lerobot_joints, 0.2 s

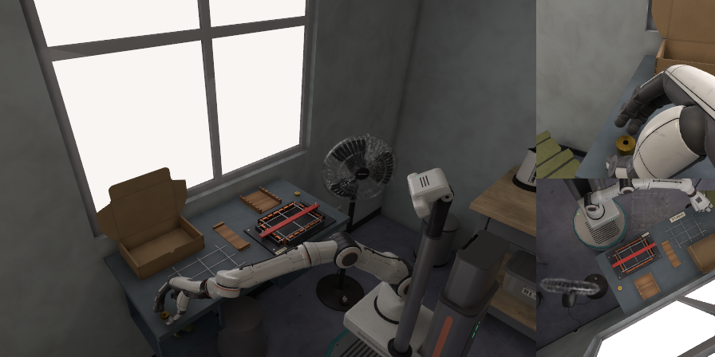R joints -65 46 55 -61 41 95, 517 801 27, 15 59 -79, 98 0 19, 41, tips 22 35 177, 33 97 178, 9 98 178, -14 57 94, -31 55 85. Torso joints 293. Base. Camera -381 1093 1101, 65 -56 -51, -66 -75 0
{"j1.pos": -65.3, "j2.pos": 46.2, "j3.pos": 55.0, "j4.pos": -61.5, "j5.pos": 41.0, "j6.pos": 95.0, "grip.pos": 30, "thumb_x.pos": 21.9, "thumb_y.pos": 35.0, "thumb_z.pos": 176.5, "index_x.pos": 33.3, "index_y.pos": 97.1, "index_z.pos": 178.3, "middle_x.pos": 8.7, "middle_y.pos": 97.6, "middle_z.pos": 178.1, "ring_x.pos": -14.2, "ring_y.pos": 57.0, "ring_z.pos": 94.4, "little_x.pos": -30.7, "little_y.pos": 55.3, "little_z.pos": 85.1, "t1.pos": 292.5, "forward.pos": 0.0, "left.pos": 0.0, "turn_left.pos": 0.0}

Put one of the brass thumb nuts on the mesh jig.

{"j1.pos": -65.3, "j2.pos": 46.3, "j3.pos": 55.0, "j4.pos": -61.7, "j5.pos": 41.0, "j6.pos": 95.2, "grip.pos": 15, "thumb_x.pos": 21.0, "thumb_y.pos": 46.9, "thumb_z.pos": 177.0, "index_x.pos": 33.3, "index_y.pos": 87.4, "index_z.pos": 178.2, "middle_x.pos": 8.7, "middle_y.pos": 88.3, "middle_z.pos": 178.1, "ring_x.pos": -14.4, "ring_y.pos": 57.2, "ring_z.pos": 93.8, "little_x.pos": -30.1, "little_y.pos": 55.4, "little_z.pos": 85.3, "t1.pos": 292.5, "forward.pos": 0.0, "left.pos": 0.0, "turn_left.pos": 0.0}
